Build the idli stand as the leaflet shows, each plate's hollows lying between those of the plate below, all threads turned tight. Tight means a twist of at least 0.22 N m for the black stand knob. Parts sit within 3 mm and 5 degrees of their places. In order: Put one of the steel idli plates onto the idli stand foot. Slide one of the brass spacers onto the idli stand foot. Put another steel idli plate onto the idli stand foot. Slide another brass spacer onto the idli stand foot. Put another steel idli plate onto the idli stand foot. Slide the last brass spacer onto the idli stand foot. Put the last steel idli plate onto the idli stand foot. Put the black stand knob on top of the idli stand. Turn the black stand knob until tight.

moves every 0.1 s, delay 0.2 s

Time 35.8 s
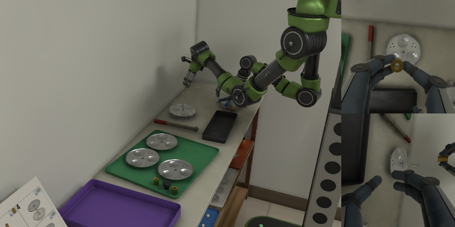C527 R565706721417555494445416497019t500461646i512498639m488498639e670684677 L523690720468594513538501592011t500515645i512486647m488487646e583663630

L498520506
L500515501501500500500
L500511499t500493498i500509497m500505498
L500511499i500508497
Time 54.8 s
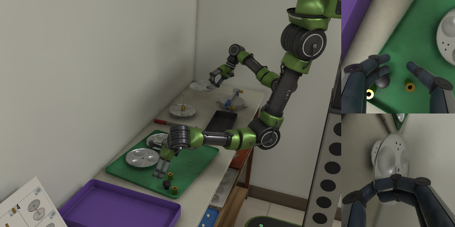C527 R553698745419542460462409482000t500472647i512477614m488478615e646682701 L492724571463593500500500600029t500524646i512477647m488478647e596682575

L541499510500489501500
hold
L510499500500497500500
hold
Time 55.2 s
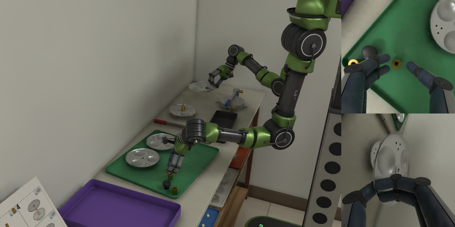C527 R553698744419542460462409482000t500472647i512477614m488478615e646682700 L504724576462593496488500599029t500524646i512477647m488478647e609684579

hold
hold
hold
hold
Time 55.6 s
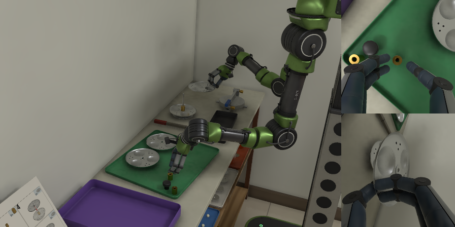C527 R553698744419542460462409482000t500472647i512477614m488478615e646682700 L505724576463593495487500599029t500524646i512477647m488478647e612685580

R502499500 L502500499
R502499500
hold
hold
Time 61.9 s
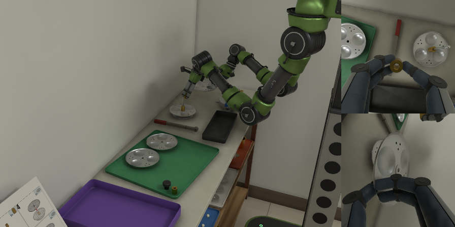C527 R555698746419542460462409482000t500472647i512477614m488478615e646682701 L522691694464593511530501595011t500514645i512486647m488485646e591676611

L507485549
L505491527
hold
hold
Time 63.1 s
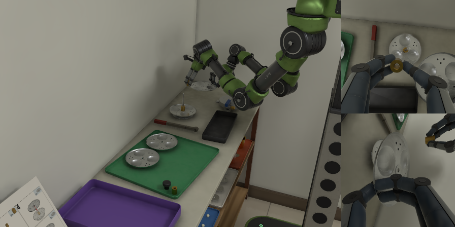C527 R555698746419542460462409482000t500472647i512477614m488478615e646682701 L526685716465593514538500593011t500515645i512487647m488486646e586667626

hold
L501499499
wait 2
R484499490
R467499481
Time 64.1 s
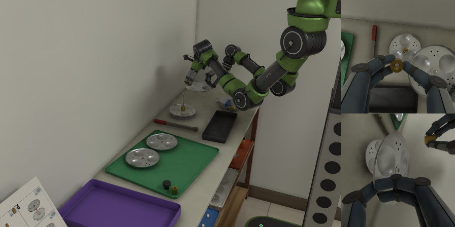C527 R546698742419542459462409482000t500472647i512477614m488478615e643682701 L526685715465593514538500593011t500515645i512487647m488486646e586667626

R464499478
R480499487
hold
hold
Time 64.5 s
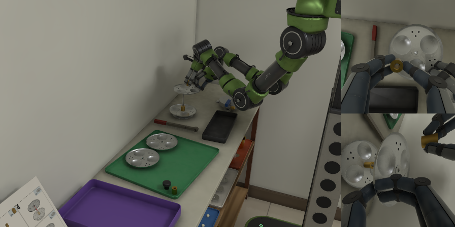C527 R530698734419542459462409481000t500472647i512477614m488478615e635680703 L526685715465593514538500593011t500515645i512487647m488486646e586667626

hold
hold
R499504497501501500500
R498508497502502500500
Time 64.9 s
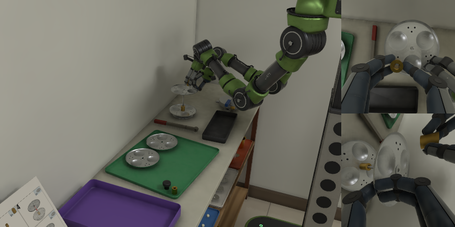C527 R528698733419542459462409481000t500472647i512477614m488478615e634679703 L526685715465593514538500593011t500515645i512487647m488486646e586667626

R499511496
R499511497
R500510498
R500509499
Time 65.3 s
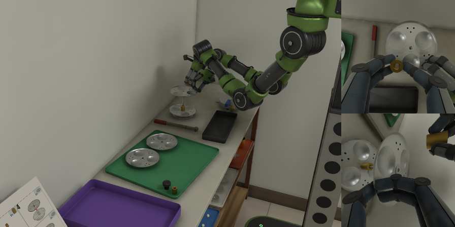C527 R527701732419543461462410481000t500472647i512477614m488478615e635679702 L526685715465593514538500593011t500515645i512487647m488486646e586667626

R501509499
R501508499
hold
R501502498
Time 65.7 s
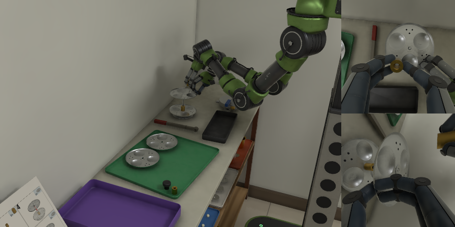C527 R527704732419543461462410481000t500472647i512477614m488478615e635680701 L526685715465593514538500593011t500515645i512487647m488486646e586667626

hold
hold
hold
hold
hold
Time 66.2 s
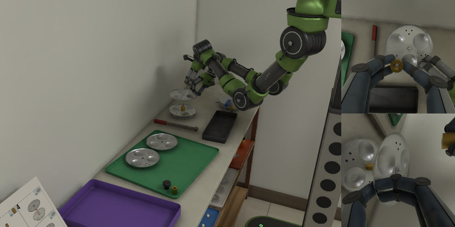C527 R527706732419543461462410481000t500472647i512477614m488478615e636680701 L526685715465593514538500593011t500515645i512487647m488486646e586667626

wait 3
R500511498501500499500
R500524498501500498500
R500535498502500496500
R500538498502500496500
R500532498
R501523498
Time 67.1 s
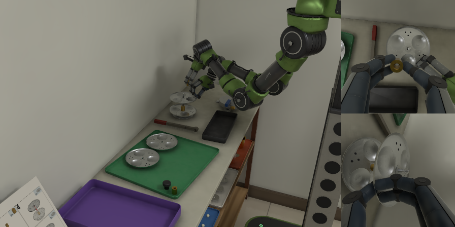C527 R527712732420545461460411480000t500472647i512477614m488478615e636680701 L526685715465593514538500593011t500515645i512487647m488486646e586667626

R501513499
hold
hold
hold
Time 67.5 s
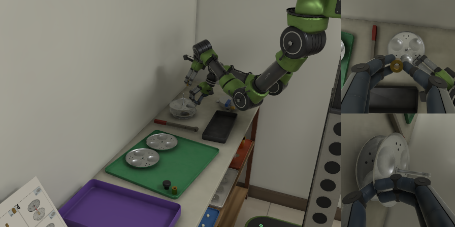C527 R527721732421547461458412479000t500472647i512477614m488478614e635680701 L526685715465593514538500593011t500515645i512487647m488486646e586667626

hold
Rt500489500i500504509m500504509
Rt500479498i500510512m500510512
Rt500479498i500513514m500513514
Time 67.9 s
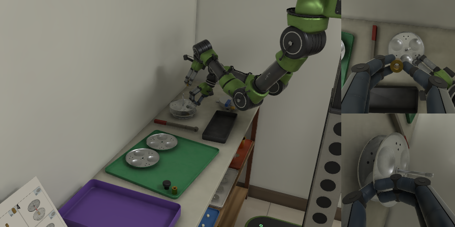C527 R527721732421548462457412479000t500472647i512477614m488478615e635680701 L526685715465593514538500593011t500515645i512487647m488486646e586667626

Rt500483498i500514513m500513512
Rt500497499i500507508m500507508
Rt500506501i500503506m500503506
Rt500512501i500501505m500501505
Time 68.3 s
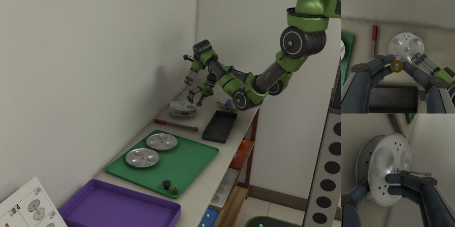C527 R527721732421547462458412479023t500450645i512491630m488491630e635680701 L526685715465593514538500593011t500515645i512487647m488486646e586667626

Ri500501505m500501505
Rt500507500i500502505m500503505
Ri500504504m500503503
Rm500503501
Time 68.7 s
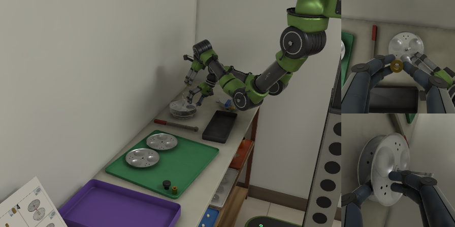C527 R527721732421548462457412479015t500461646i512493637m488493637e635680701 L526685715465593514538500593011t500515645i512487647m488486646e586667626

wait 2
R509499503
R519499508
R527499512
R532496511
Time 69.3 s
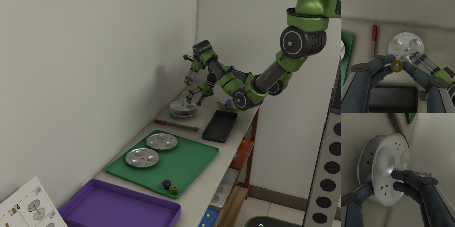C527 R527721732421547462458412479016t500463646i512496640m488497639e636680701 L526685715465593514538500593011t500515645i512487647m488486646e586667626

R540486503
R549475492i500501499
R555466484m500501500
R555464480
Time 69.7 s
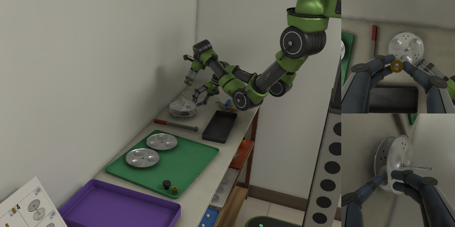C527 R537720735421548462457412479016t500463646i512497640m488497639e641682699 L526685715465593514538500593011t500515645i512487647m488486646e586667626

R541472483 Li500511495
R524484489
R509493495
hold
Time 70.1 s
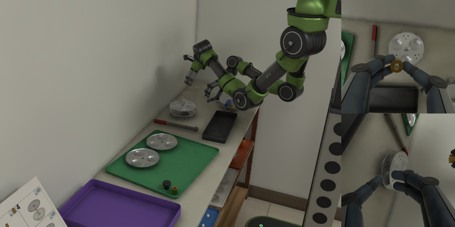C527 R553710730421548462457412479017t500463646i512497639m488497639e653684690 L526685715465593514538500593011t500515645i512487647m488486646e586667626

hold
hold
L494510510499500498500
L487522523497500495500
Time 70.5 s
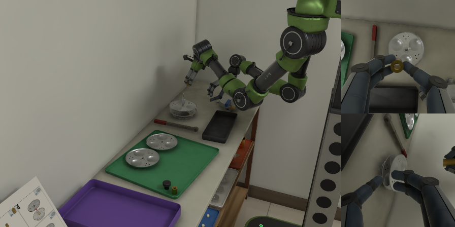C527 R555709729421548462457412479017t500463646i512497639m488498639e654685689 L526685715465593514538500593011t500515645i512487646m488486646e586667626

L481532533496501493500
L480534534497501492500
L486531525498500494500
L492525513
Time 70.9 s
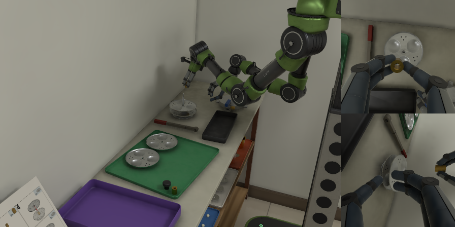C527 R555708729421547462458412479017t500463646i512497639m488498639e655685689 L523691721469594512538501592011t500515645i512487646m488486646e582662631

L498519504
L500514500
L501511499
L500510499
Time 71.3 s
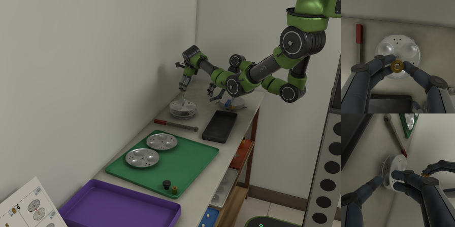C527 R555709729421548462457412479017t500463646i512497639m488498639e655685689 L519700728474596509538501592011t500515645i512487646m488486646e578656636

L500508499t500495498i500508497m500504498
hold
hold
Lm500504499
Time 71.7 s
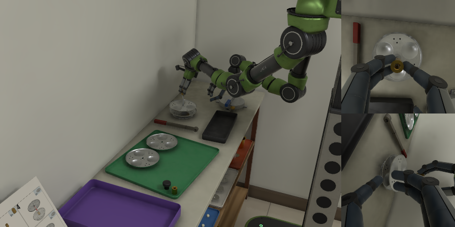C527 R555709729421547462457412479017t500463646i512497639m488498639e655685689 L519704728474596510538501592011t500515645i512487646m488486646e578656636

hold
hold
L501512499
L501525499
